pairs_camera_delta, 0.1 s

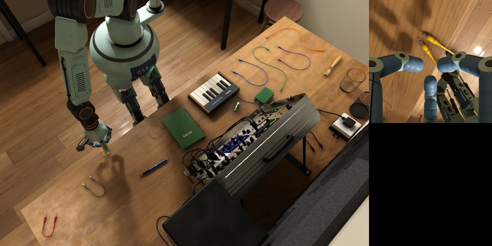R -334 95 1170, 9 59 80, -55 -64 54, 21, tips 0 -18 133, 16 9 133, -16 9 133. Base. Camera 1099, -3 -50 -87

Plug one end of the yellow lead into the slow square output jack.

position x=-2 y=+8 z=+2 rotation rx=+0.0 ry=-0.2 rz=-0.4 grip=+1 thumb thumb_x=+0 thumb_y=+0 thumb_z=+0 index index_x=+0 index_y=+0 index_z=+0 middle middle_x=+0 middle_y=+0 middle_z=+0 | base forward=+0 left=+0 turn_left=+0.0
